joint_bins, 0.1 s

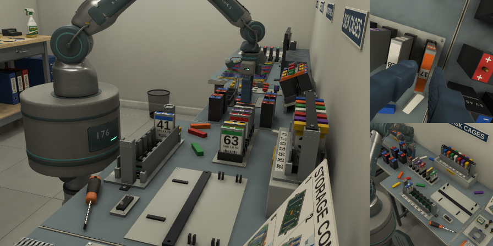R joints -38 44 87 0 49 23, 521 380 976, 0 -1 -100, -27 96 -1, 21. Torso joints 251. Base. Camera 1017 -831 1343, -50 79 -34, 84 54 2

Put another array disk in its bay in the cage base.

128 130 130 129 123 127 60 128 128 128 128
